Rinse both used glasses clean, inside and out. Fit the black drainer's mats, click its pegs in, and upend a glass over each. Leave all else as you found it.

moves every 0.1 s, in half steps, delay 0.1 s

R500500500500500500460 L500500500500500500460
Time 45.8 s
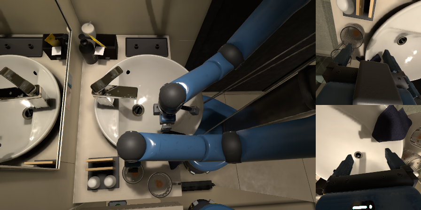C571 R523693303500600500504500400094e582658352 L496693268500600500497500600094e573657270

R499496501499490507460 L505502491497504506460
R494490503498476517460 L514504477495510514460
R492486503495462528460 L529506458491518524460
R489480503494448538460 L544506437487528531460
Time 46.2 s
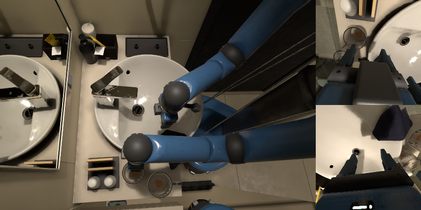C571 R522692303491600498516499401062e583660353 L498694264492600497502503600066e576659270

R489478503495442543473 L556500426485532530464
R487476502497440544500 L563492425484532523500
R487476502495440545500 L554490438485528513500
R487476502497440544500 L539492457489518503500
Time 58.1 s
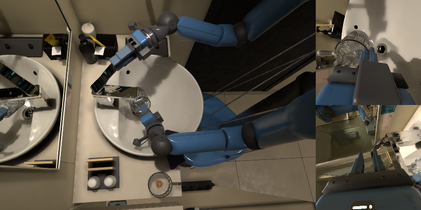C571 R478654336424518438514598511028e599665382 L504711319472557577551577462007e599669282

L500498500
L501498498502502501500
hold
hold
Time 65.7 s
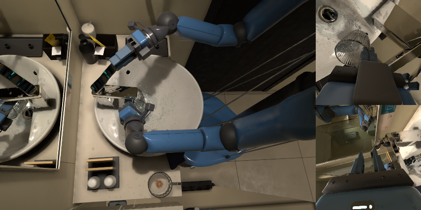C571 R477654336424518438514598511028e599665382 L489697324483552584438428532007e579667280

hold
hold
hold
L496498498502494490500
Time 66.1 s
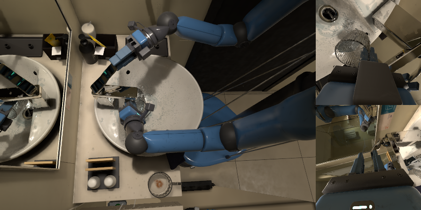C571 R477654336424518438514598511028e599665382 L489697324484552584438429532007e579667280

L493500497504488478500
L494502495504486473500
L494504495503486475500
L494506495503484475500
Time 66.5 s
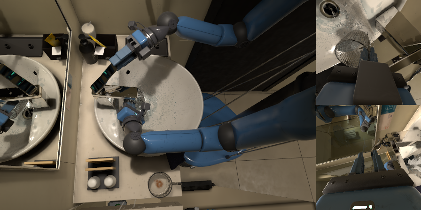C571 R478654336424518438514598511028e599665382 L488697323485552584427437526007e577667280

L494504493504484473500
L494504493504484473500
L496504494504482473500
L496506494504482473500
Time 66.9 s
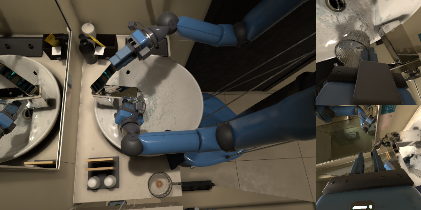C571 R478654336424518438514598511028e599665382 L486699322485553583412455513007e575667280

L496506494504482473500
L497506492505482471500
L499508493503482470500
L499508493504484473500
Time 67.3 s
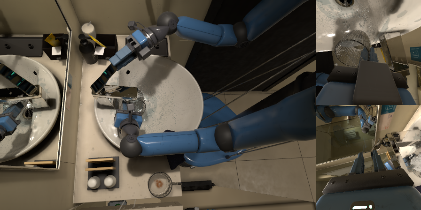C571 R478654336424518438514598511028e599665382 L485701320485554583403475499007e574666280

L501506494504484473500
L501506494504482473500
L501506494504482473500
L501506494504482473500
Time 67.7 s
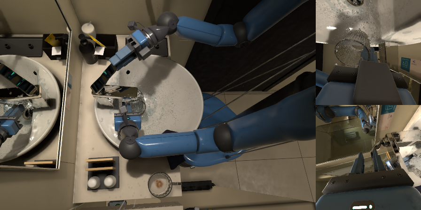C571 R477654336424518438514598511028e599665382 L485703319485555582401495485007e573666279

L501506494504482473500
L503506493504482473500
L503506493504482473500
L505506494505482471500
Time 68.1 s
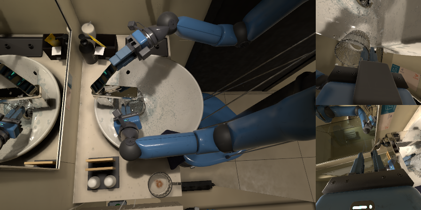C571 R477654336424518438514598511028e599665382 L485705318485556581404513474007e573666279

L505506494505482471500
L505506494504482473500
L507506494503482475500
L504504497502488486500
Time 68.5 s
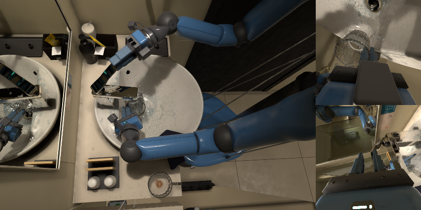C571 R477654336424518438514598511028e599665382 L486707316486557581416536460007e574666279

hold
L502498501
hold
hold
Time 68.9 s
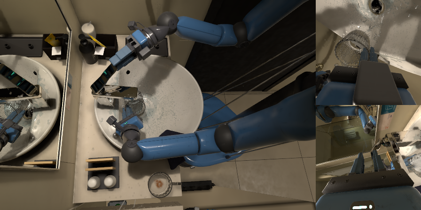C571 R478654336424518438514598511028e599665382 L487708316485558580419539457007e574667279

R502502501 L500496500503500499500
R504520502
R506540505
R508554506 L503498499
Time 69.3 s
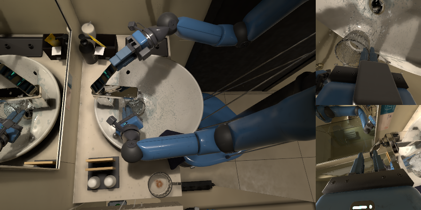C571 R478657336424518438514598511028e600666382 L486707316485557581419539457007e574667279

R508560506 L504496502501500503500
R507560503 L509488509503500512500
R505550503 L519478516505500527500
R504528502 L532464526509498546500
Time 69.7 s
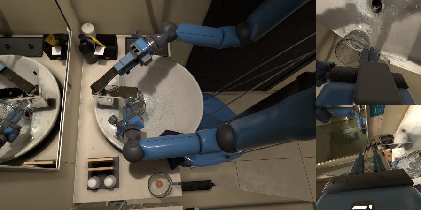C571 R480669337424517438513599511029e604666383 L488706317481555581416534457007e580668280

R502510501 L542454538511498561500
R502500501 L547448540512498568500
R502492501 L545444539510498571500
R502486501 L541448531508494572500
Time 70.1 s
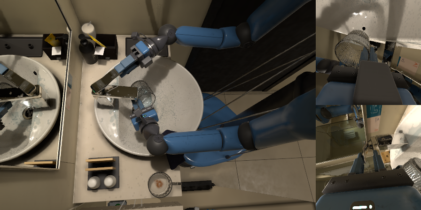C571 R480670337424517438513599511028e604666383 L497696325458535583410495457007e604669282

R500482500 L538450523506492571500
R500486500 L532454513501490572500
L526456506499488572500
L525460503498486570500
